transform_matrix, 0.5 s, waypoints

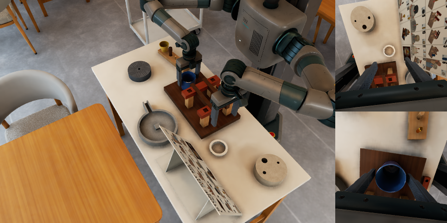R 424 -99 80, 1 0 -100, -100 -1 -1, 100. L 519 315 294, 1 0 -100, 100 0 1, 89. Base. Camera 1015 804 1258, -27 -53 -81, -87 49 -4
right matrix: 0.006 -1.000 0.009 0.424 -1.000 -0.006 -0.004 -0.099 0.004 -0.009 -1.000 0.080; gripper: 0.100
left matrix: -0.005 1.000 0.006 0.519 1.000 0.005 0.001 0.315 0.001 0.006 -1.000 0.294; gripper: 0.089
base: 0.000 0.000 0.000

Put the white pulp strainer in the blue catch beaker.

right matrix: 0.006 -1.000 0.009 0.430 -1.000 -0.006 -0.004 -0.112 0.004 -0.009 -1.000 0.168
left matrix: -0.005 1.000 0.005 0.506 1.000 0.005 0.000 0.307 0.000 0.005 -1.000 0.146; gripper: 0.115
